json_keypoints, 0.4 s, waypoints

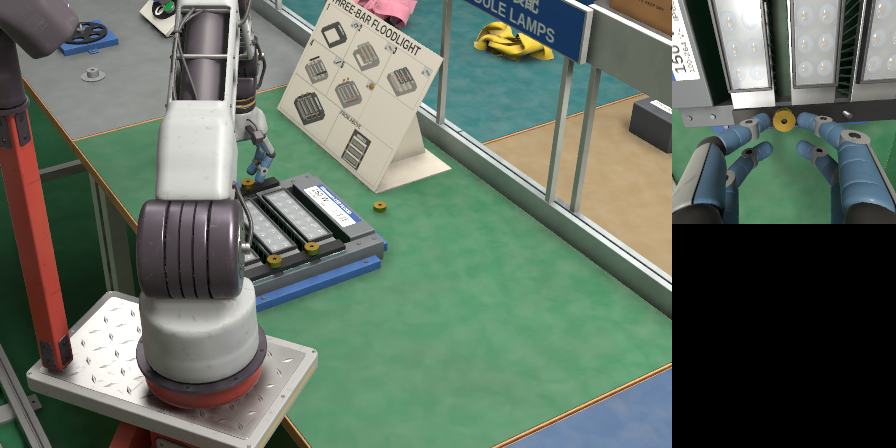R 842 258 76, 0 -1 -100, -79 62 0, 29, tips 19 -22 146, 18 23 146, -18 22 146, -18 -22 146. Base. Camera -666 -590 1128, 76 33 -56, 40 -92 0
{"arm": {"points": [842.8, 259.2, 196.0, 861.7, 243.5, 76.0, 823.3, 273.5, 76.0], "thumb": [18.7, -22.0, 146.2], "index": [18.4, 22.6, 146.3], "middle": [-18.4, 21.8, 146.5], "ring": [-18.4, -21.8, 146.2]}, "base": [0.0, 0.0, 0.000]}

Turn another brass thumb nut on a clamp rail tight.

{"arm": {"points": [838.9, 261.4, 195.4, 858.6, 251.2, 75.4, 818.7, 270.0, 75.4], "thumb": [18.7, -20.3, 146.4], "index": [18.4, 20.4, 146.5], "middle": [-18.4, 15.0, 146.5], "ring": [-18.4, -15.3, 146.2]}}
